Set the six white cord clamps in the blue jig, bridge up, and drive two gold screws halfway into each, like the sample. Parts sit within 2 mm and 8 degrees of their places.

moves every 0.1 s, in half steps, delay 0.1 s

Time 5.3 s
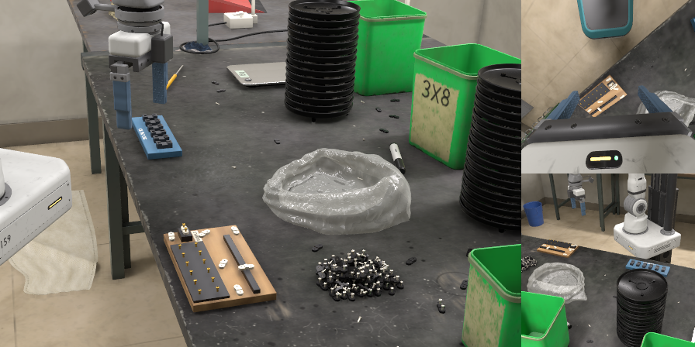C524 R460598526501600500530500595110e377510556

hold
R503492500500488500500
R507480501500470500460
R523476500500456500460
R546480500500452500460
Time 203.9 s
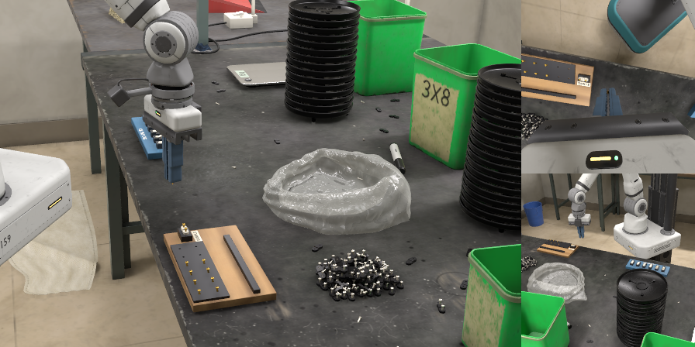C524 R468629544500600500431501573004e395513554

R470490634502408501500
R469494635502408501500
R469496635502406501500
R469498635502406501500
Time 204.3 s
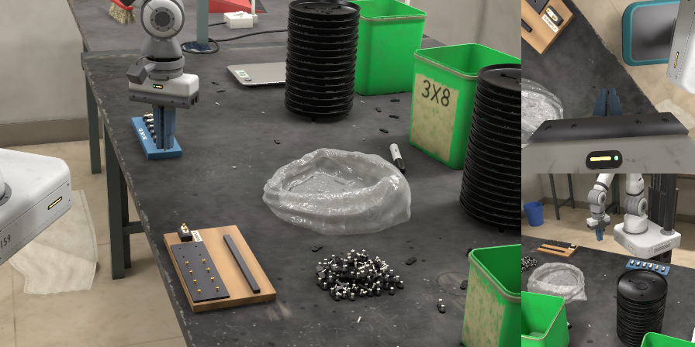C524 R461627573500600499401500513004e389512560

R469500635503406500500
R469502635504406501500
R469506635503406502500
R470510634502406501500
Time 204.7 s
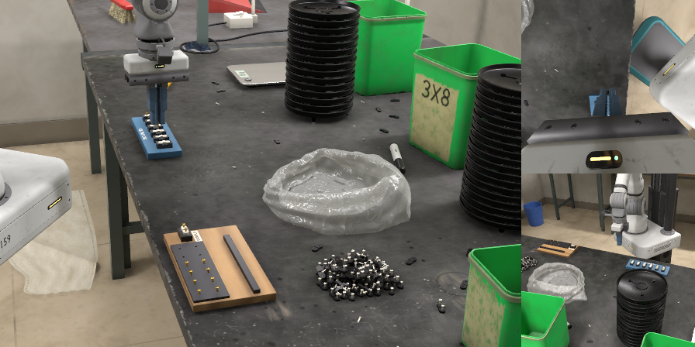C524 R455627601500600500416500446004e390512566

R471512632502408501500
R472514625502408501500
R476518613502406501500
R478520600502406501500
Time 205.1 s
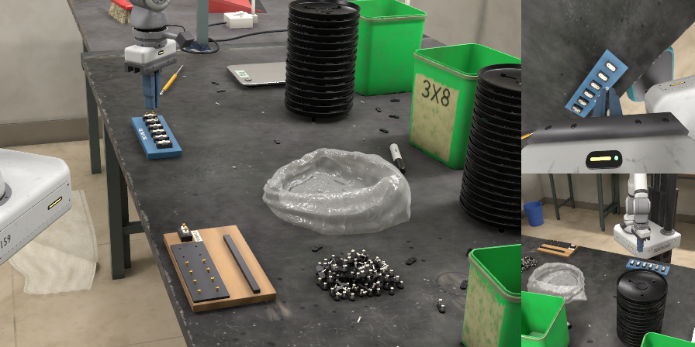C524 R449630627500600499469499405004e395515577

R481522584502406501500
R486524567502406501500
R490526553502406501500
R493526535502420501500
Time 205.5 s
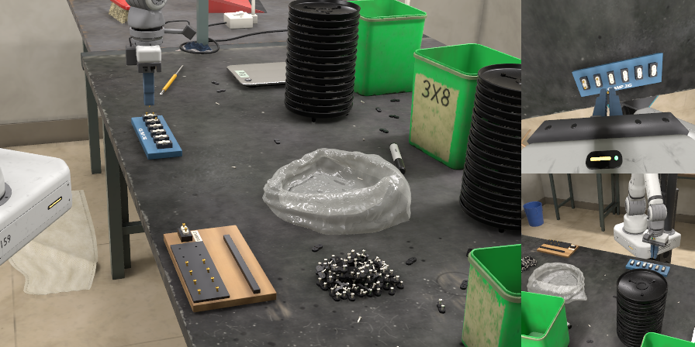C524 R445635642500600499537499407004e399518587

R495522519502442501500
R499514507503466500500
R499506502500484500500
R500500500500496500500
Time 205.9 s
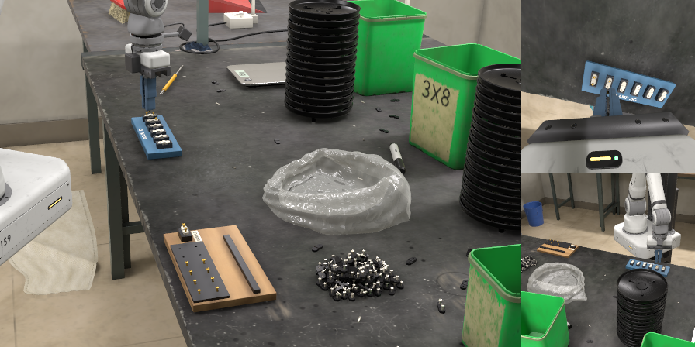C524 R445638644500600500562500422004e400519589

hold
hold
R500508500500500500490
R500514500
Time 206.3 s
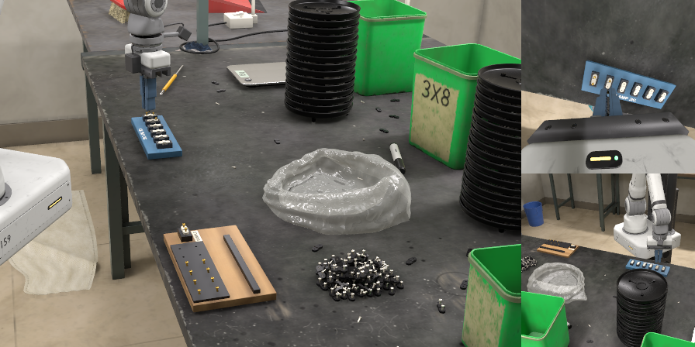C524 R445639644500600500562500422004e400519590

R500514500
R500512500
R500510500
R500508500
